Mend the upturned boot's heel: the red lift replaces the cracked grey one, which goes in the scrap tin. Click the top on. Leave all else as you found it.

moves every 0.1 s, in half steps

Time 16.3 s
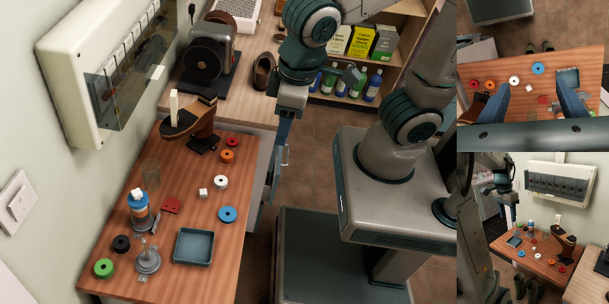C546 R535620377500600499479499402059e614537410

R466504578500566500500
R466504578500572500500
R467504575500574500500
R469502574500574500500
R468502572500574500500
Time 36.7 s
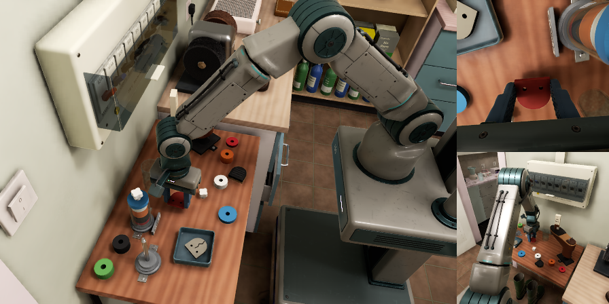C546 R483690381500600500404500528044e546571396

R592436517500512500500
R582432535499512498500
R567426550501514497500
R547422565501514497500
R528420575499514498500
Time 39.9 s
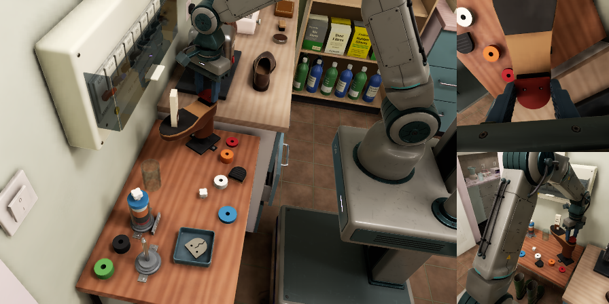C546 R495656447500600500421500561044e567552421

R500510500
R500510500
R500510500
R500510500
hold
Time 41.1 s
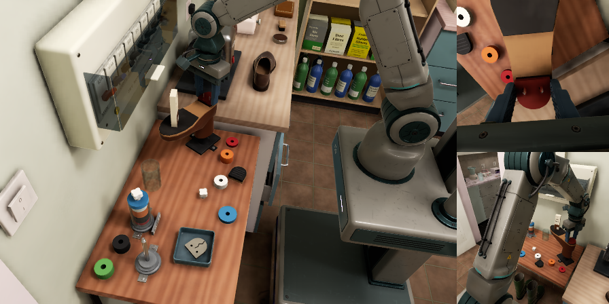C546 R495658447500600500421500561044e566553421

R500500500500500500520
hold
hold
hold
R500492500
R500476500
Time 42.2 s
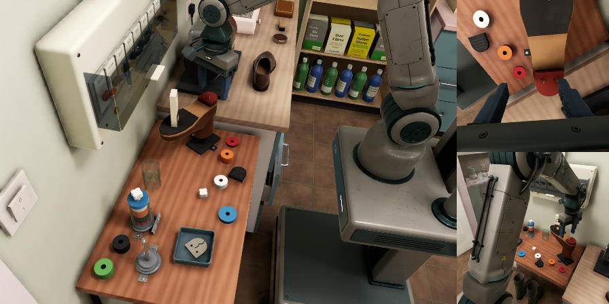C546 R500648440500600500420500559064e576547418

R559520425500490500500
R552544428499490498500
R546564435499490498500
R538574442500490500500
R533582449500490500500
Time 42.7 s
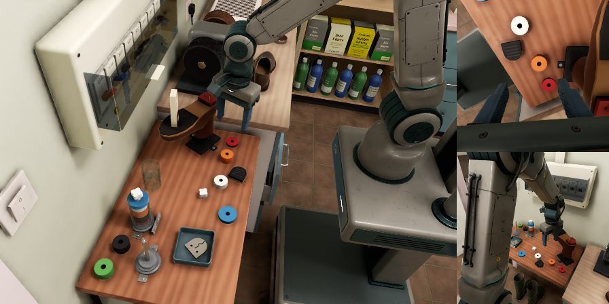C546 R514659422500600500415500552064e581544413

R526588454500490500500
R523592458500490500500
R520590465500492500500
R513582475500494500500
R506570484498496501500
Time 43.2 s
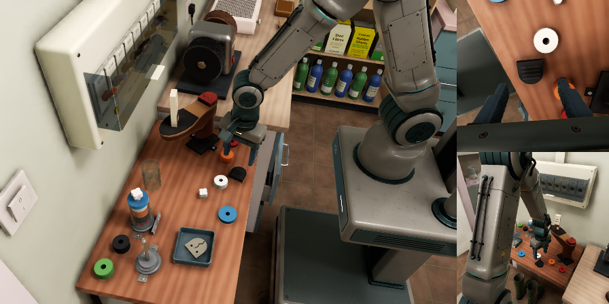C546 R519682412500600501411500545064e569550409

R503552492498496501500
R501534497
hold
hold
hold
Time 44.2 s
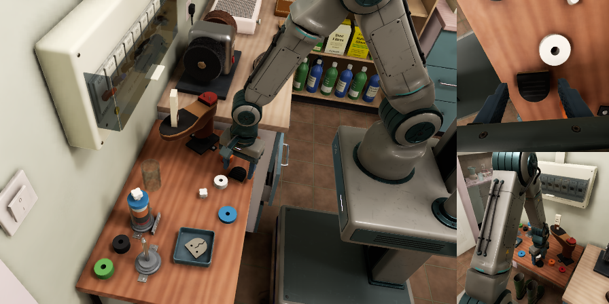C546 R520693411500600500410500544064e561556409

R500528500
R500522500
R498516501
R500510500
hold
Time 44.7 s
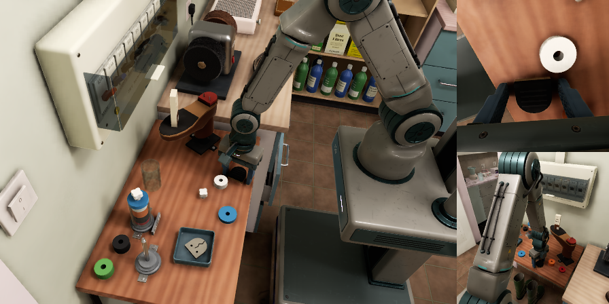C546 R520699411500600500410500544064e556559409

R500500500
hold
R500498500500500500460
R500498500500500500460
R500500500500500500460
R500500500500500500490
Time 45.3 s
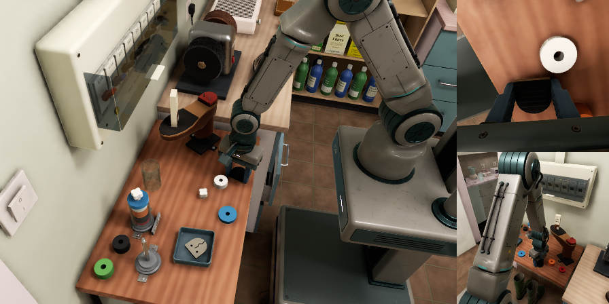C546 R520699411500600500410500544044e557559409

R500492500500500500490
R500472500500502500490
R499446503
R494420507500504500500e559458505
R488404514500506500500e567454510
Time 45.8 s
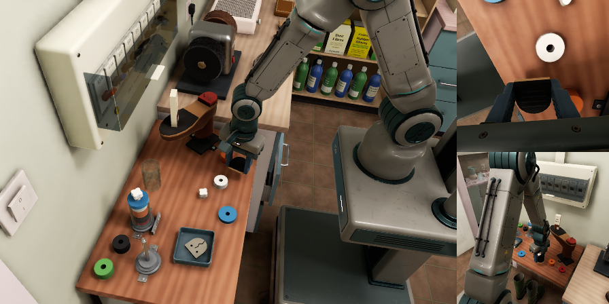C546 R519686412499600500411499546044e564553409

R484398524502508499500
R479400533501508497500
R475402539499508498500
R471406545500510500500
R467410549500510500500
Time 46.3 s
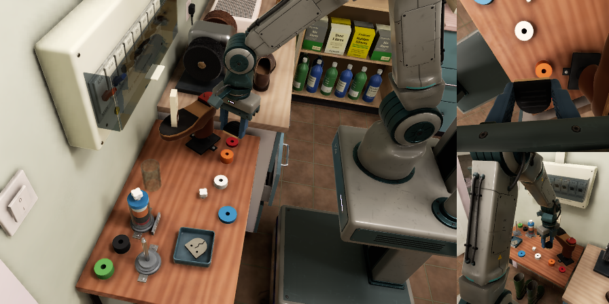C546 R512660421500600500415500553044e579545412

R461418556500508500500
R456428566500508500500
R451444573500510500500
R447462579500510500500
R446484577502508499500
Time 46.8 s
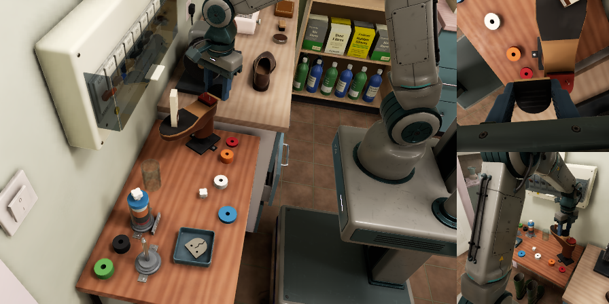C546 R500645439500600500419500559044e577546417

R458512564
R470534543500502500500
R485540521
R494530507
R500516500
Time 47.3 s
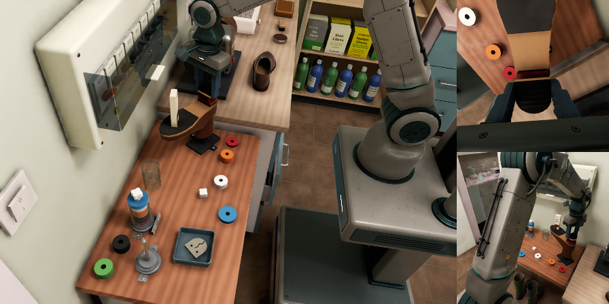C546 R494652447501600500420501560044e568551420

hold
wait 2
R500502500
R500504500
R499508498
R499508498
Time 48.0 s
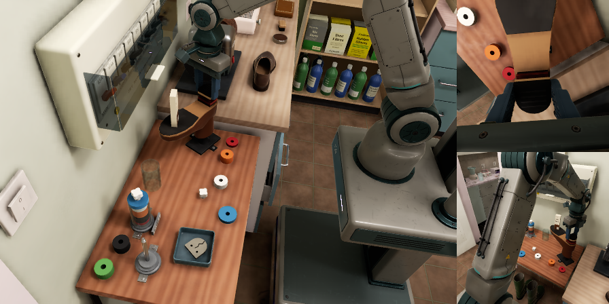C546 R494654447500600500420500560044e567552421

R500510500
R500512500
R500512500
R500510500
hold
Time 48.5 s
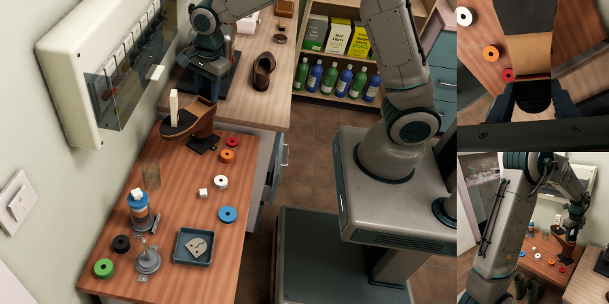C546 R494656447500600500420500560044e566553421

hold
R500502500500502500510
R500502500500502500508
R500502500500500500500
hold
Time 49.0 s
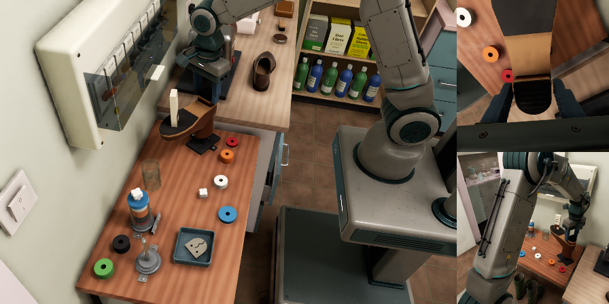C546 R494657447500600500421500561052e566553421

R500498500
R500490500
R502478499
R502474499
R500478500
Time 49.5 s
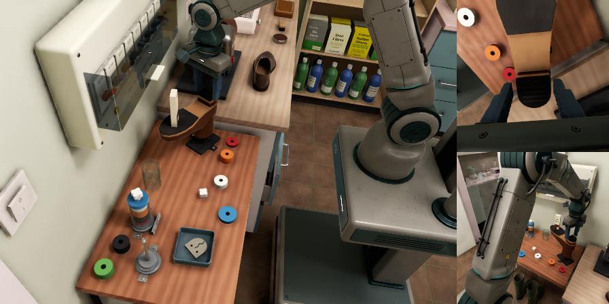C546 R494653447500600500421500561052e567552420

hold
hold
hold
R502498506500500500461
R507498510
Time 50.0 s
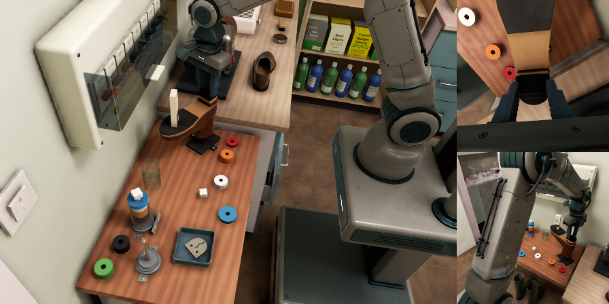C546 R495652447500600500420500561019e568551420

R509500511
R508504509
R505506507
R503508503
R502512499
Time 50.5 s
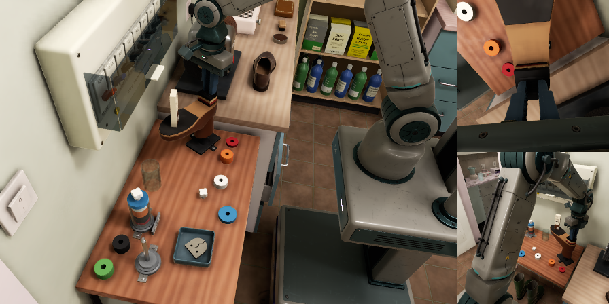C546 R496653449500600500421500561013e568551421

R499516498
R499522498
R500530500
R500536500
R500542500
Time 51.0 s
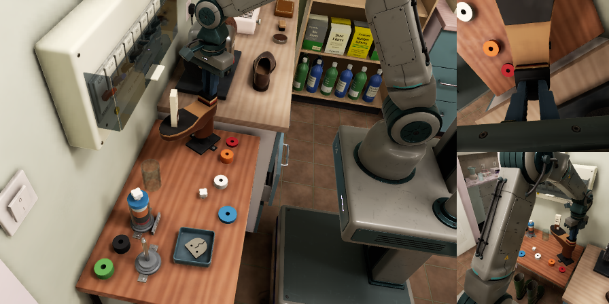C546 R496653449499600500421499561013e568551421

R500542500
R499540498
R499528498
R499516498
R500504500
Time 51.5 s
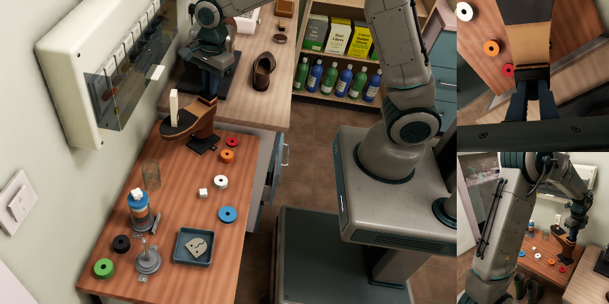C546 R496653449500600500421500561013e568551421

R500492500
R500490500
hold
hold
hold
R506482498500500500540
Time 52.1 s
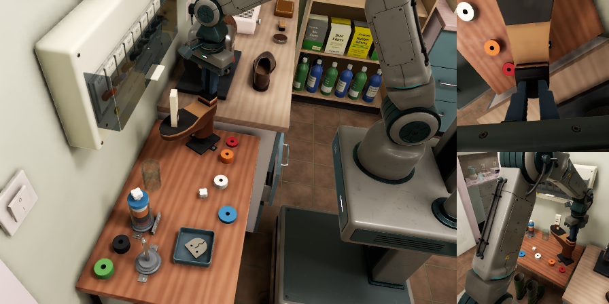C546 R496652449500600500421500561013e569551421

R511464495500500500540
R528446490500500500540
R545440488500500500540
R552444484500500500540
R550456485500500500517
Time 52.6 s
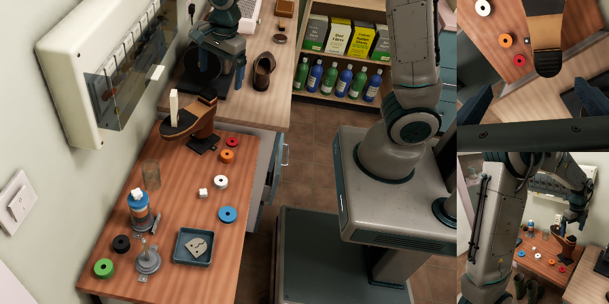C546 R504639447500600500421500561108e580545419

R538470488
R528480490
R516490496
hold
hold
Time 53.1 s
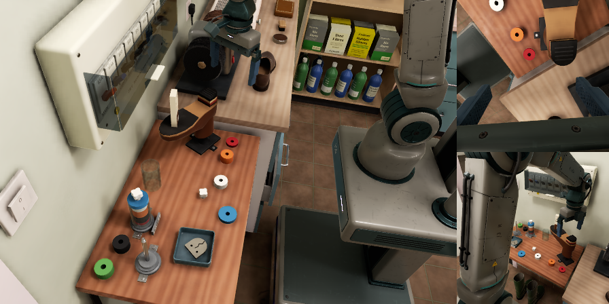C546 R511634445500600500420500561110e588542417

hold
hold
hold
hold
hold
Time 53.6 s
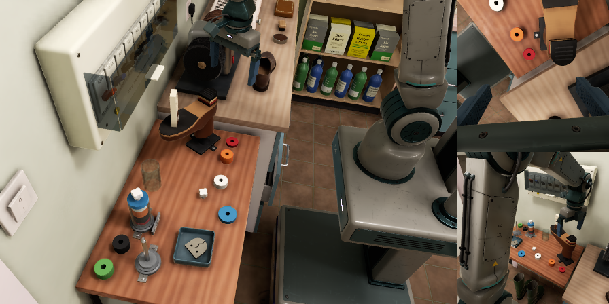C546 R511634445500600500420500561110e588542417

hold
hold
hold
hold
hold
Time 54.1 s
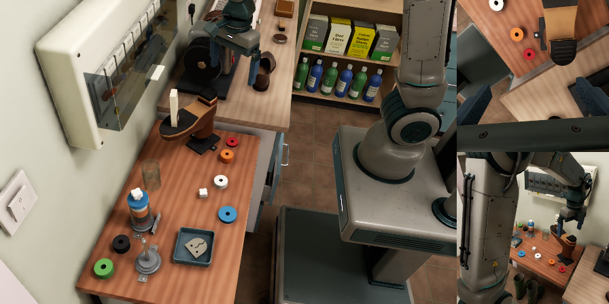C546 R511634445500600500420500561110e588542417

done
